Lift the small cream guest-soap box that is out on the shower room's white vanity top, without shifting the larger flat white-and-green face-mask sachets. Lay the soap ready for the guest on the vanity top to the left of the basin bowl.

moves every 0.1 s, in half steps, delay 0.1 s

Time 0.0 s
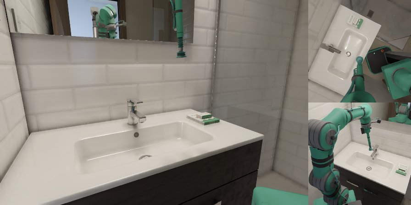C513 R519496374510599512588497454040e560409282

hold
R507504508503502503500
R519512524508504506500
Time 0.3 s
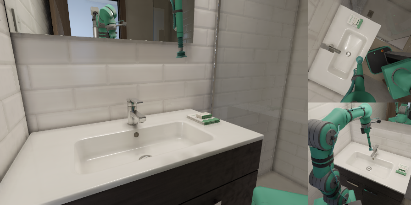C513 R519496375509599513588498453040e560409282

R534522538512508511500
R544528550515512514500
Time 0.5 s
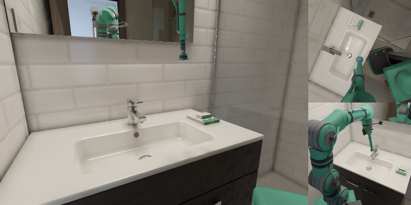C513 R522498378507598516587502452040e561409282

R550536558517514516500
R552544564517514516500
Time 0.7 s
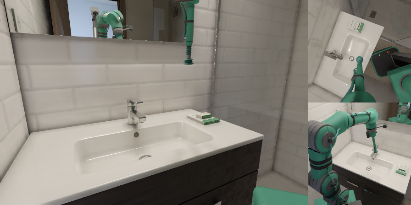C513 R527502384502598521585510447040e562410280

R555548565517514516500
R555550565517514516500
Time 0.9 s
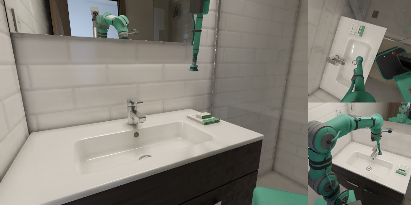C513 R533507391497596526581518444040e562410281

R554554563515514514500
R553556562510516512500
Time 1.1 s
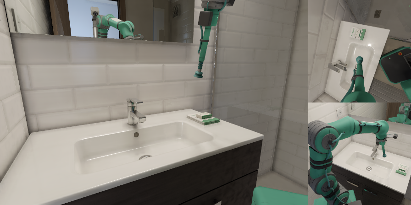C513 R539513398492594532576526441040e562411283

R551558560508516512500
R548560559507516510500
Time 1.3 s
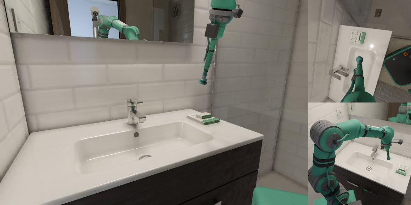C513 R545519405490593535571531437040e562412288

R548564557507516508500
R545566556505514509500
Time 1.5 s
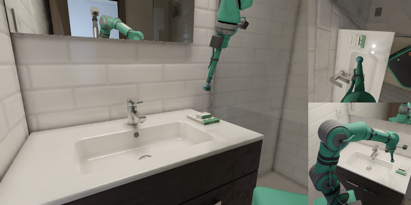C513 R551526411488592537566535434040e562413294

R544562552504514507500
R538556543502514506500
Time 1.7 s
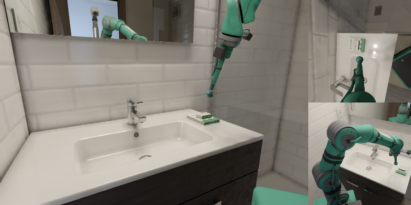C513 R556533417487591538561538430040e563416302

R528546533501512504500
R520534525502508501500
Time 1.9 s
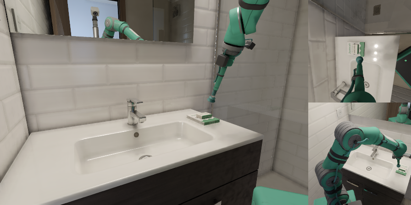C513 R560539422487591539557539428040e565418309

R513520515502504501500
hold
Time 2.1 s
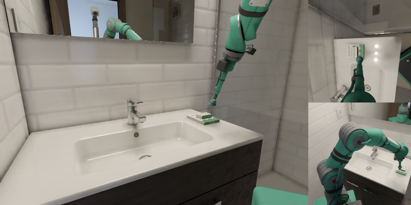C513 R562543424487591540555540426040e565420313

R500500500
hold
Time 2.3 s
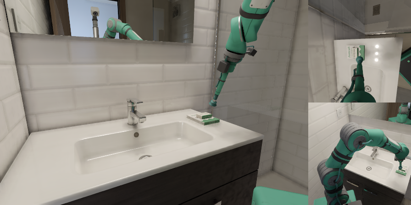C513 R562543425487591540554541426040e566421314

hold
hold
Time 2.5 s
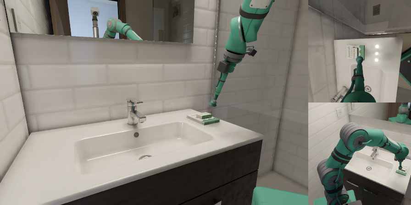C513 R562543425487591540554541426040e566421314

hold
R498496499
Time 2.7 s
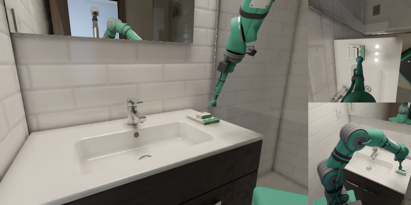C513 R562543425487591540554541426040e566421314

hold
hold
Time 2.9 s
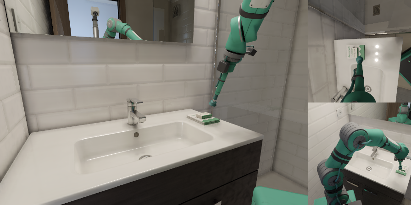C513 R562543424487591540554541427040e566421314

R501502502498500501500
R499510517495500504500
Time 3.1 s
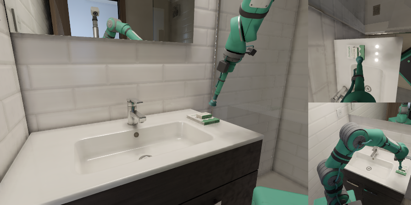C513 R562543424487591540554540426040e566421314

R498522536492498507500
R496532549488498508500
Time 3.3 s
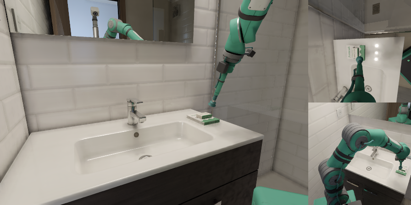C513 R562545427485591538554540425040e566422316

R492538552486498510500
R488542545486496510500
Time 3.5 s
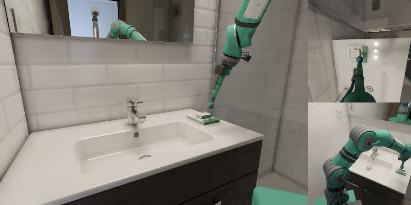C513 R561549433482593533553537424040e567425324

R488540537490496509500
R487536527495500506500
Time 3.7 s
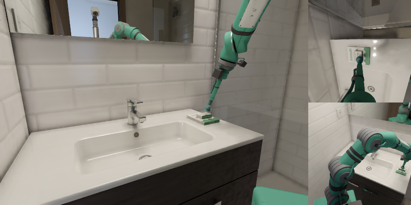C513 R560554438478594527553535423040e568431333

R487530520
R489520512
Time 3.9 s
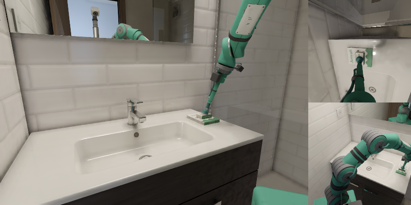C513 R559558440476594525552534422040e569435339

R492514507
hold
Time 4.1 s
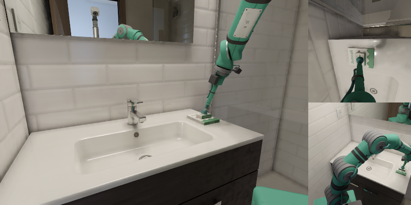C513 R558559442476594526552535422040e569436340

hold
R499502498500498500460
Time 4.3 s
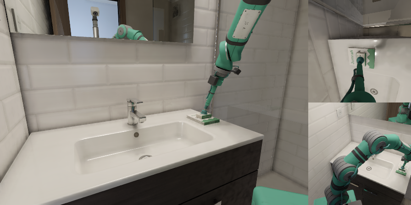C513 R557560442476594526552535422040e568437341

hold
R499502498500500500500
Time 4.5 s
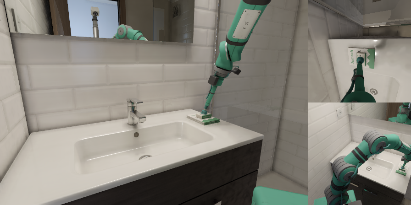C513 R557560442476594526553535422040e568437341

hold
hold
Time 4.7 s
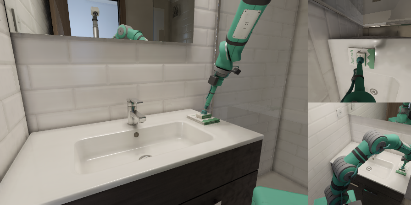C513 R557560442476594526553535422040e568437341

hold
hold
